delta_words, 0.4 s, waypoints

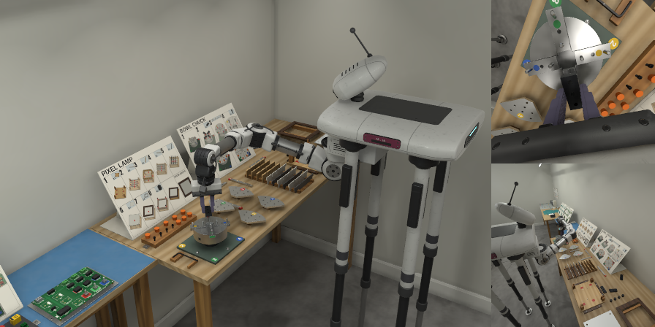R -168 1069 1756, 0 100 1, -98 0 -17, 24. Base. Camera 2063, -1 45 89, 100 2 0

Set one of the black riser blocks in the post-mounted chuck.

R right 2 down 12 away 1 close 24 B500500500
